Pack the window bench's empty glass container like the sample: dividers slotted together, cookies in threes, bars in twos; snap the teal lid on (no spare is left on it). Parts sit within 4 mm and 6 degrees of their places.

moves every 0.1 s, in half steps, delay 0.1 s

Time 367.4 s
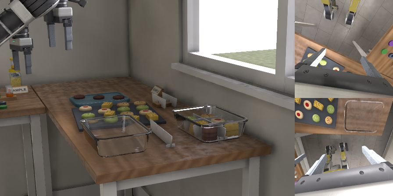C513 R429542619500600500560500420110e432500548 L380570675500600500440500580110e332527728

hold
B503500496
B512500485
B525499471
R504502500 B537499457
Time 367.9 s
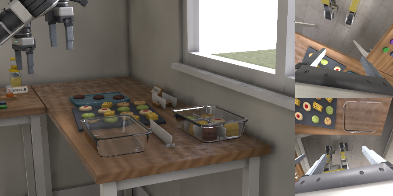C513 R433541617500600500556500417110e434500547 L387570676500600500444500583110e341527730

L504502500 B546498445
B554497435
L503500499 B559496429
R503502499 B561496427
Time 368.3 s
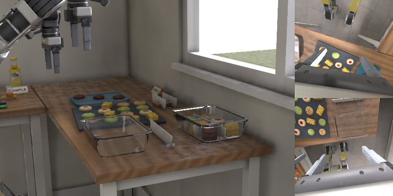C513 R453542609500600500540500408110e440500540 L419570675500600500460500592110e384527738

B560496428
B557496431
B551497438
B543497447
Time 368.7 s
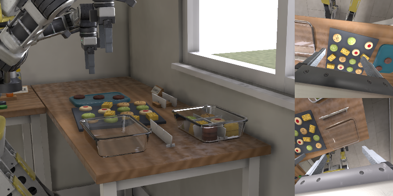C513 R473542596500600500520500402110e445500531 L453570668500600500480500598110e431527736

B533498459
B522499473
R497498501 B510500487
R499498504 L497500503 B499500491
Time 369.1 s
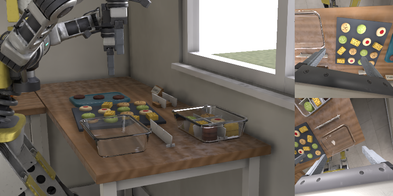C513 R480542589500600500511500401110e446500527 L467570662500600500489500599110e451527732

B491500480
B485501462
R497500497 L499498497 B480501447
L499498497 B477502438
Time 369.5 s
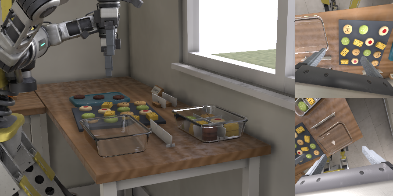C513 R470542580500600500501500400110e430500521 L463570654500600500499500600110e455527725

B476502434
B477502436
B480501444
B485500458
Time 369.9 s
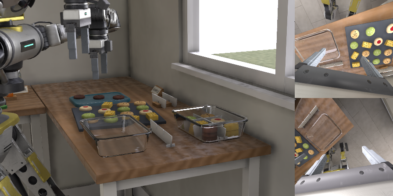C513 R448542565500600500482500402110e398500515 L456570639500600500518500598110e462527710

B491500474
hold
R504500501 L501502503
hold
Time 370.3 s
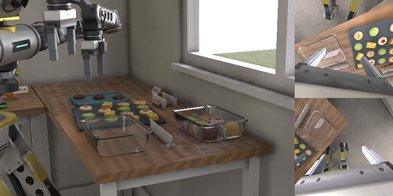C513 R443542562500600500477500403110e391500514 L454570636500600500523500597110e463527707

hold
hold
R496520477500506500500 L525512497500516500460
R492540450500512500500 L549524496500530500460
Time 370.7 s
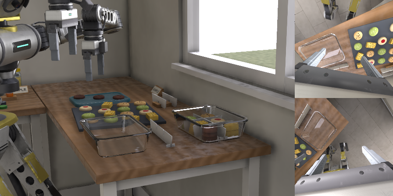C513 R443543561500600500476500403110e390502513 L456571636500600500527500596092e463528707

R489554431500516500500 L559530493500536500460
R487558424500518500500 L559530493500536500460
R488560422500520500500e452550468 L559530493501538498472
R488560422500520500500 L559530493501538498500
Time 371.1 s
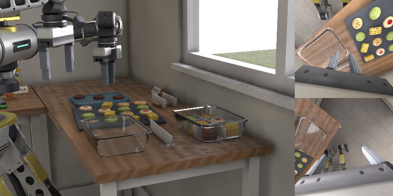C513 R441556545500600500463500407110e381513505 L469577634500600500552500585024e464533706

R486558421500520500500 L559530493500538500500
R486556421500520500500 L559530493498536499500
R489544429498514499500 L557530492499536497500
R491528442 L559530493501538498500
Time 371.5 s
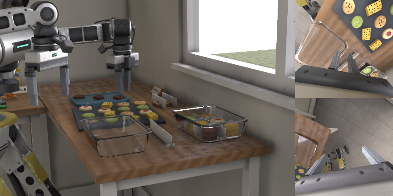C513 R438567528500600500451501413110e372524501 L482584633500600500573500568024e466537703

R494514467 L558530495500538500500
R498504488 L556530494500538500500e506508481
L549530496501538498500e506504481
L543528494501536498500
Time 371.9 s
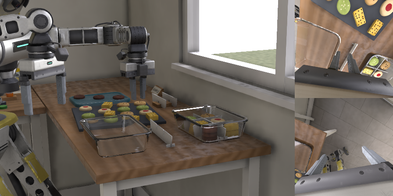C513 R437569524501600500451500413110e369526500 L494591632500600500590500545024e467539698

L543534495500526500500
L545540494498516499500
L543552495498508499500
L538556496
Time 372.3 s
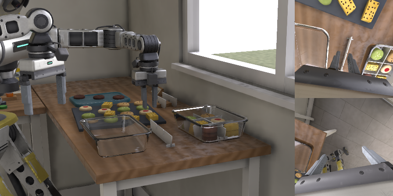C513 R437569524500600500451500413110e370526500 L503599631500600500595501532024e468543693

L526544495
L512526492
L502512494501500498500
hold
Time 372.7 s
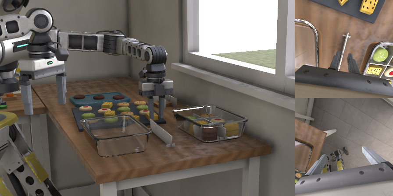C513 R437569524500600500451500413110e370526500 L507606629500600500595500531024e468547690

hold
hold
hold
L500518500
L499538497
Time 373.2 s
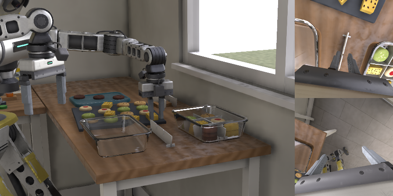C513 R437569524500600500451500413110e370526500 L507608629500600500595500532024e468547690

L499546497
L500540500
L499524502
hold
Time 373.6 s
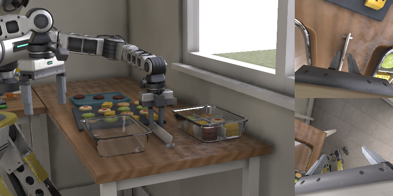C513 R437569524500600500451500413110e370526500 L506616629500600500595500531024e467551689

hold
L500500500500500500497
hold
L500500500500500500497
hold
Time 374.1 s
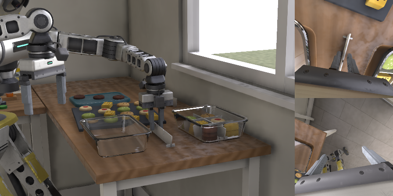C513 R437569524500600500451500413110e370526500 L506616629500600500595500531019e467551689

L498500499500500500497
hold
L500500500500500500497
hold
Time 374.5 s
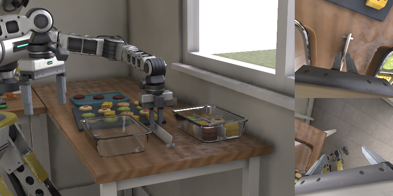C513 R437569524500600500451500413110e370526500 L506616629500600500595500531013e467551689

L500500500500500500497
hold
L500500500500500500497
hold
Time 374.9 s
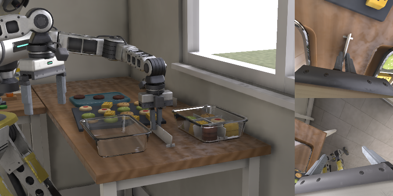C513 R437569524500600500451500413110e370526500 L506616629500600500595500531003e467551689

L500500500500500500497
hold
hold
L500470500500500500507
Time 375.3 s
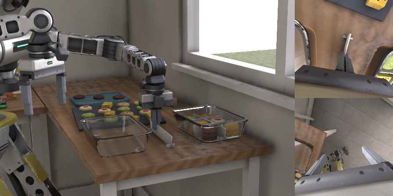C513 R437569524500600500451500413110e370526500 L506616629500600500595500531002e467551689

L500438500e503466508
L498410499e507450505
Re499494502 L489402496
L461416485499498502500
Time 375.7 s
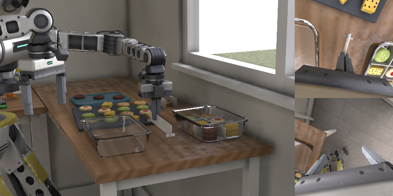C513 R437569524500600500451500413110e370526501 L506602629500600500595500531002e468542691

L433438473
L413466465500496500500
L405480462500494500500
L399490462
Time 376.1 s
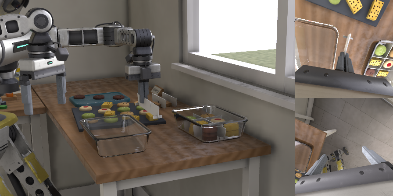C513 R437569524500600500451500413110e369525501 L491590623501600500594499534002e468539691

L401494461499496502500
L413500465
L431504473
L464512482
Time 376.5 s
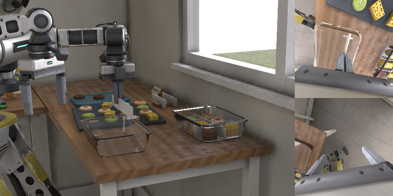C513 R437569524500600500451500413110e369525501 L471589615500600500593500536002e468539687

L492516488
L502512494
hold
hold
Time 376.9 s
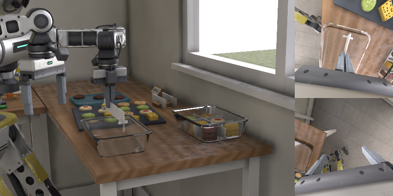C513 R437569524500600500451500413110e369525501 L468591613500600499593500536002e468540686

hold
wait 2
L500526500
L499552502e499518502
L497564501
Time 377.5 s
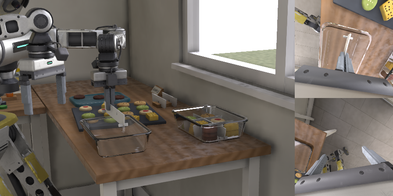C513 R437569524500600500451500413110e369525501 L468597613500600500593500536002e468543686

L498564499501500498500
L498564499
L500556500500500500500
L499544502
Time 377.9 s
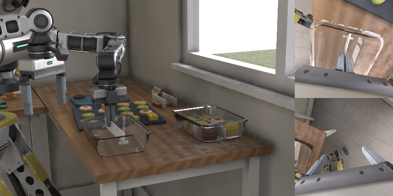C513 R437569524500600500451500413110e369525501 L468610613500600500593500536002e468549685

L500530500
L500516500
hold
L500500500
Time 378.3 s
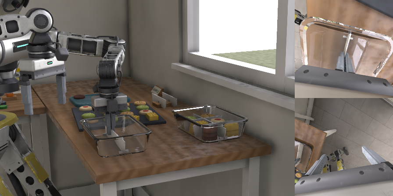C513 R437569524500600500451500413110e369525501 L468615613500600500593500536002e467551685

hold
L500500500500500500513
hold
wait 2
L500494500
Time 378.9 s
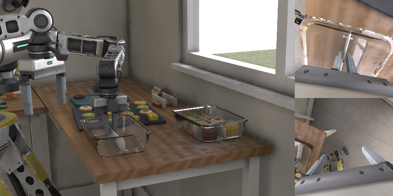C513 R437569524500600500451500413110e369525501 L468615613500600500593500536015e467551685

L500472500
L501446503
L505424515
L510416534500500500509
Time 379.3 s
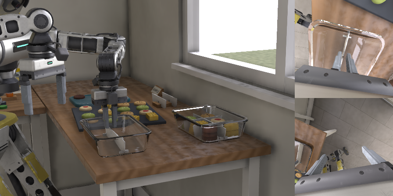C513 R437569524500600500451500413110e369525501 L468604615500600500593500536015e468547687

L522440565e495462561
L531474590
L534494604
L533500606
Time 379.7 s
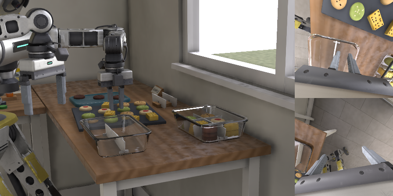C513 R437569524500600500451500413110e369525501 L474596632500600500593500536024e465542704

L533502606
L534502604
L534500604
L534500604e452494573
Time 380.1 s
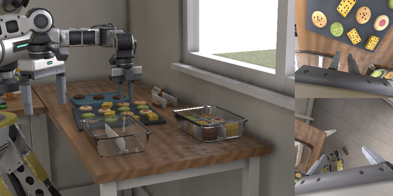C513 R437569524500600500451500413110e369525501 L482596655500600500593500536024e456542723

Re503506499 L533500606502498501500e453490565
L535502606
L536500605
L534500604
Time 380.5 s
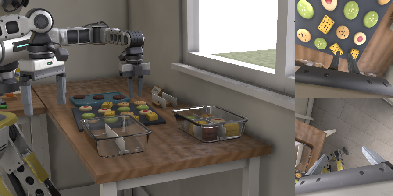C513 R437569524500600500451500413110e370526500 L489596678500600500593500537024e446541736

L534500604
L534500604
L534500604
L534502604
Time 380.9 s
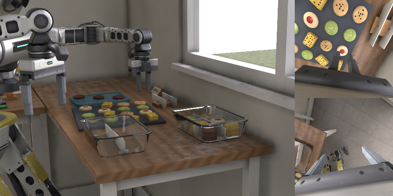C513 R437569524500600500451500413110e370526500 L496596701500600500593500537024e438541743

L536502605
L536502605
L534510604e496494505
L532520599
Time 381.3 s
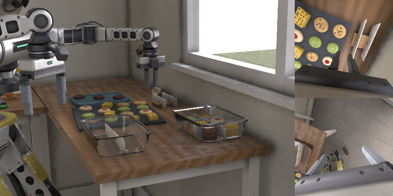C513 R437569524500600500451500413110e370526500 L504597724499600500593501537024e435541744

L526532581
L519542559
L512538529
L507526503
